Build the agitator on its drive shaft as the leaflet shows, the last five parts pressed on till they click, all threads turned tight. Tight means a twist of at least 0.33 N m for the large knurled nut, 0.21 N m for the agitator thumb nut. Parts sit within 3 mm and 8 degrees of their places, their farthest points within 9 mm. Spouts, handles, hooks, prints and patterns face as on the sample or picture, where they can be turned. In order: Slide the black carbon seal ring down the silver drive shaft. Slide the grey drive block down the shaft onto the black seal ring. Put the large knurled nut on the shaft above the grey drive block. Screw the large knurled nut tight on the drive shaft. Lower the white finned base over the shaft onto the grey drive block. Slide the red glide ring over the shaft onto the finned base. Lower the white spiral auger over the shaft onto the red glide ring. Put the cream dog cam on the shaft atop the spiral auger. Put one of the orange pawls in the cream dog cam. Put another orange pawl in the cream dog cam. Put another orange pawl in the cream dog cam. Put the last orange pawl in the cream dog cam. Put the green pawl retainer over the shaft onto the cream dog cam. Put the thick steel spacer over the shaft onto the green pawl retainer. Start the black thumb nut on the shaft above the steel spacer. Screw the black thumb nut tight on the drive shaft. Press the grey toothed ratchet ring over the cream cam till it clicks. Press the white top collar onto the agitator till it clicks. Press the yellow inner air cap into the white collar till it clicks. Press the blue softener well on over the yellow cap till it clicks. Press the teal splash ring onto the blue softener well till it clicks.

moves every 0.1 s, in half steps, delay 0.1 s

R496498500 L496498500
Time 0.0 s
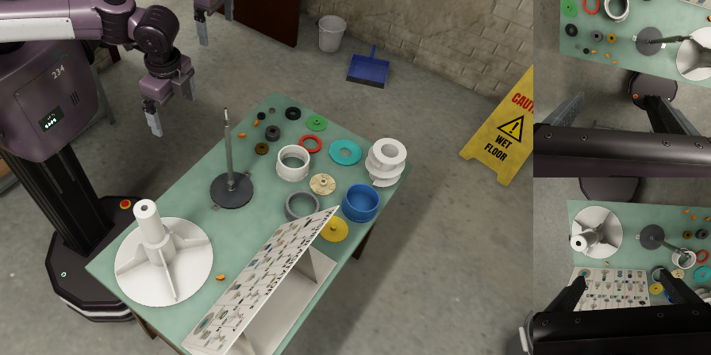C554 R455679418500600500548500588110e368611400 L472681496500600500452500412110e407617536

B500503500
B499510500
B497520500
R499500506 B495530500
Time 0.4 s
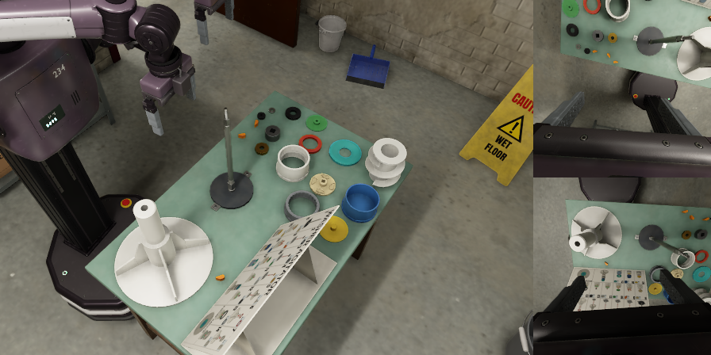C554 R456679421500600500548500588110e370611405 L473681499500600500452500412110e409617540

B494539500
B494546500
B493550500
B493552500
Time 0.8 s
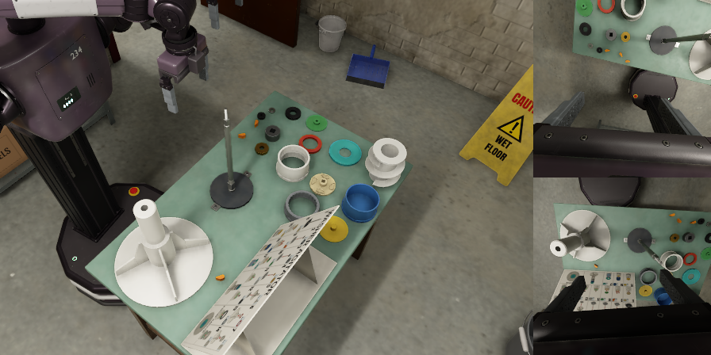C554 R463679441500600500548500588110e376611423 L481681519500600500452500412110e416617559

B493552500
B493550500
B493547500
B494542500
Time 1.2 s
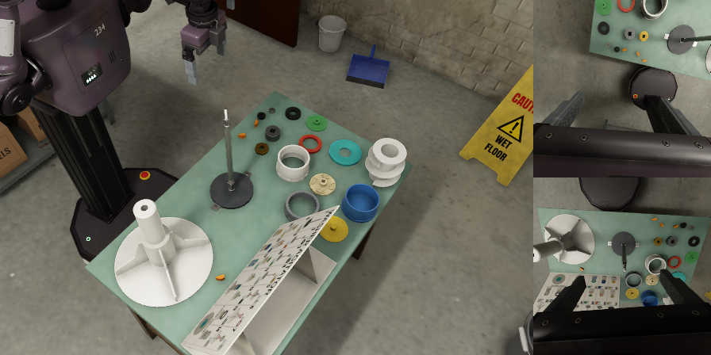C554 R471679463500600500548500588110e384611444 L489682540500600500452500412110e424617580

B495535500
L496498496 B496526500
B498517500
hold
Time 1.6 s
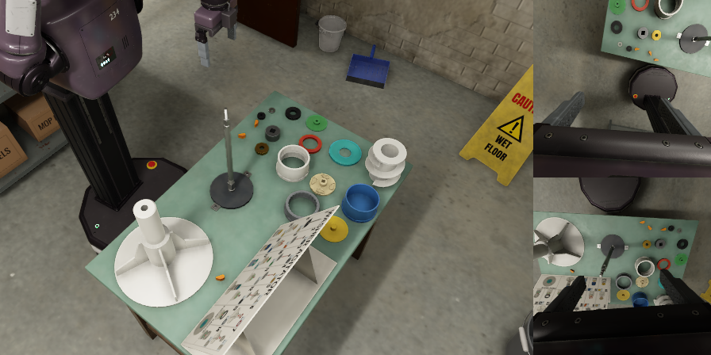C554 R476679475500600500548501588110e389610456 L493682552500600500452499412110e428617591

hold
hold
hold
hold
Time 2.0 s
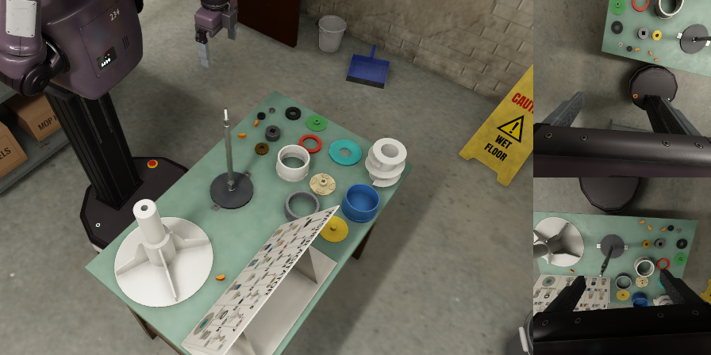C554 R475679473500600500548500588110e389610456 L493681551500600500452500412110e428617591

hold
hold
hold
hold
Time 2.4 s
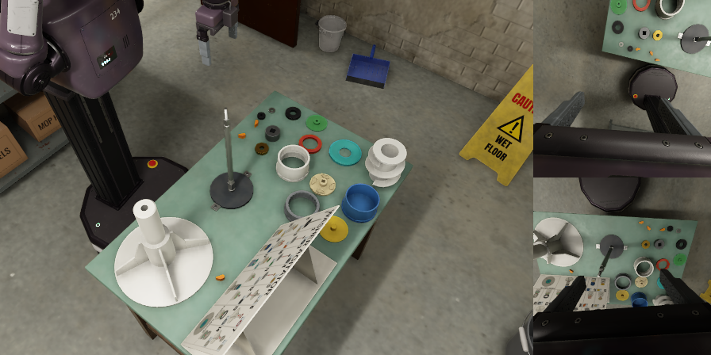C554 R476679474500600500548500588110e389611456 L493682552500600500452500412110e428617592

hold
hold
L498500504
L501500508498500500500
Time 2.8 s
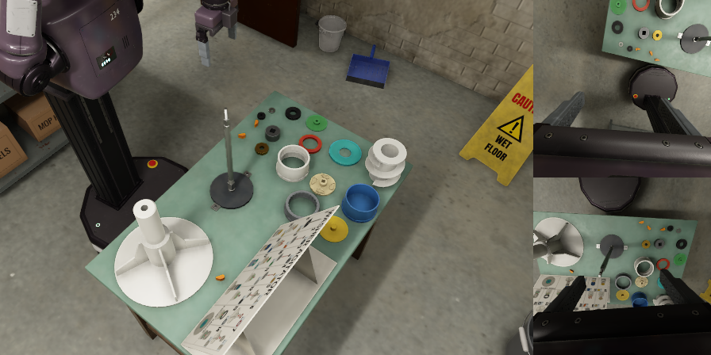C554 R476679474500600500548500588110e389611456 L493682552500600500452500412110e428617592

L505498515494498497500
L506500523492498497500
L509504533492498497500
L512508539490498495500
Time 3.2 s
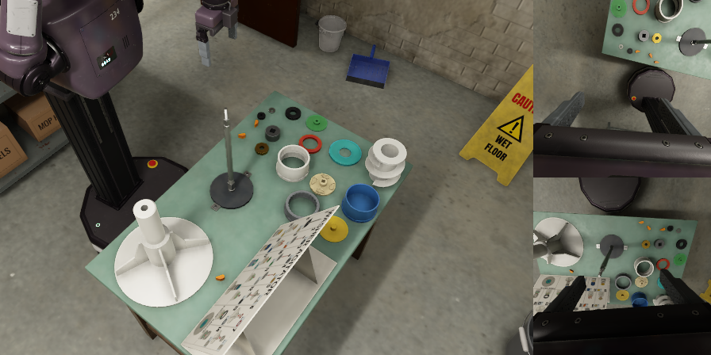C554 R476679474500600500548500588110e389611456 L495682557501600495453496412110e427620596

L514512546486498495500
L513518550484498494500
L513526552484498494500
L515536552484500496500
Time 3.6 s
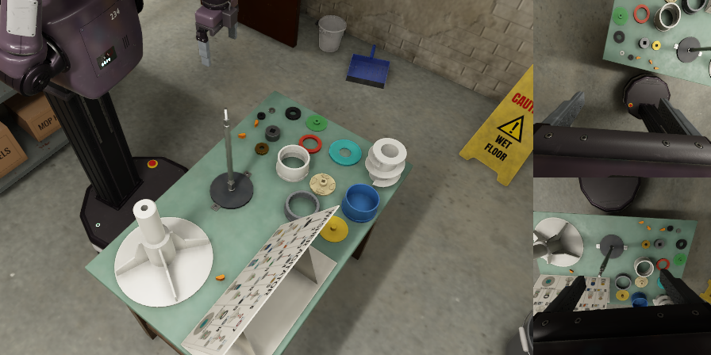C554 R476679474500600500548500588110e389611456 L499687568505598483454487412110e425628606

L515546550482502496500e504556547
L514558546482504496500e505566549
L512570537482506496500e510570545
L514578525484508498500e516572540
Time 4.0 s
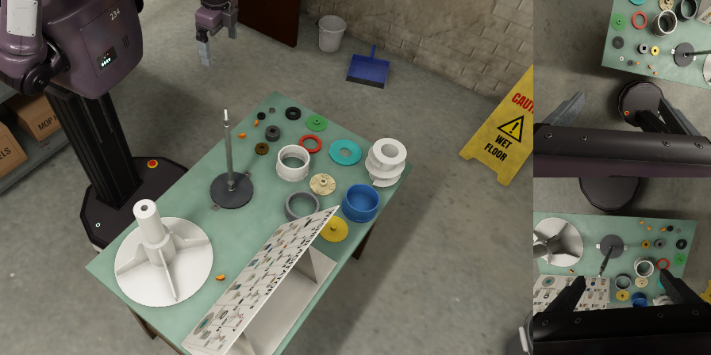C554 R476679474500600500548500588110e389611456 L503700578506595469451476416110e426642617

L513586511484512498500e525578535
L512594497486518499500e532580527
L512598481488520497500e538578518
L511598467490524497500e545580510
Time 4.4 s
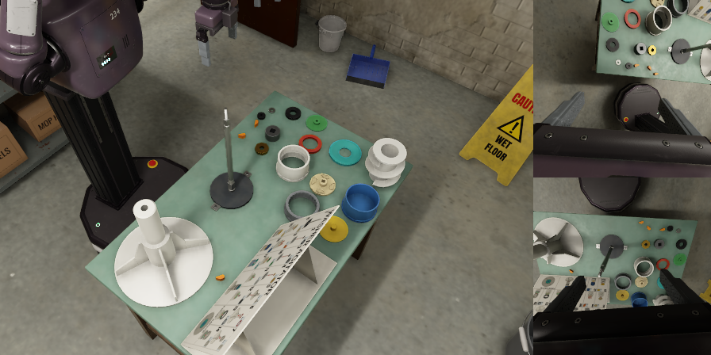C554 R476679474500600500548500588110e389611456 L507721578502590457441467426110e432659623

L510594455492528497500e552572501
L509592445494532497500e559564492
L508586436496534496500e562560486
L509576431501536492500e565552476
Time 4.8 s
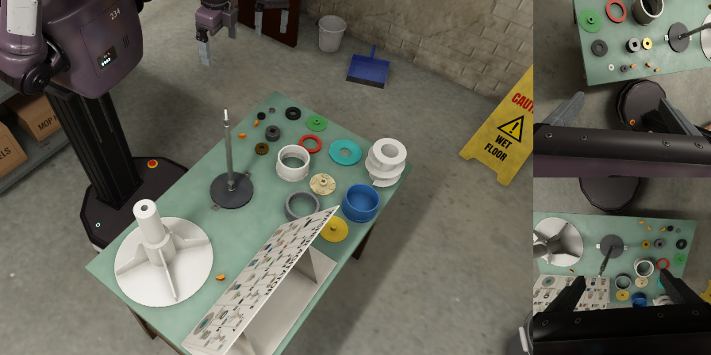C554 R476679474500600500548500588110e389610456 L510742567493588453424465445110e444674622

L509568431505538490500e565538470
L506560436509540491500e566530464
Re504502502 L506552440511540489500e564520460
L511542449511540487500e558510459
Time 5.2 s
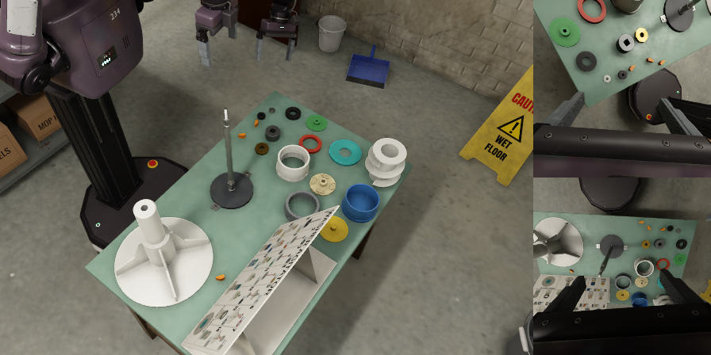C554 R476679474500600500548500588110e389610456 L512756552486591461409473469110e457681614

L516534455513540485500e555500455
L515528465517536486500e554492457
L518518476517534486500e546486458
L520512484517532486500e540482462
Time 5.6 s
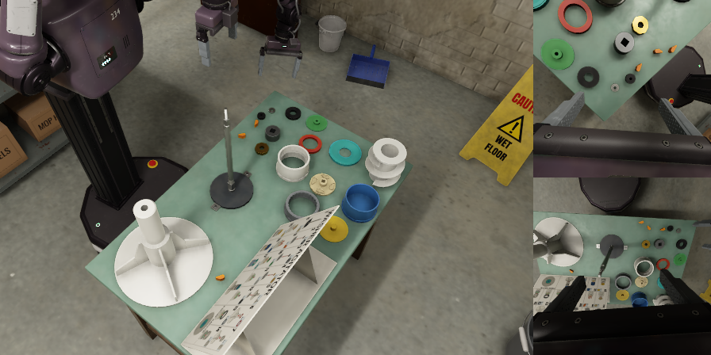C554 R476679474500600500548500588110e389610456 L516763544487596476401485495110e468680605

L523506492517530486500e534478463
L522500496517526486500e527476466
L522498500517522488500e523476470
L522494502515518487500e521478468
